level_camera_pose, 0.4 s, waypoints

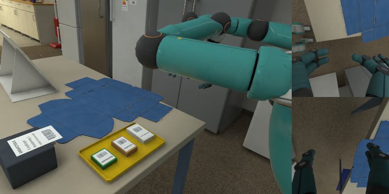R 182 321 969, -8 100 3, -48 -1 -88, 126, tips 0 -75 146, 12 74 147, -12 74 147. L 217 297 755, -14 98 16, -61 -21 77, 54, tips 0 36 134, 12 -35 134, -12 -35 134. Base. Camera 443, 3 45 89, 100 -7 0
R546580492492600503452499412126t500500500i500500500m500500500 L554574439486598516439479577054t500500500i500500500m500500500 B500500500

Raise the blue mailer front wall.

B539446568
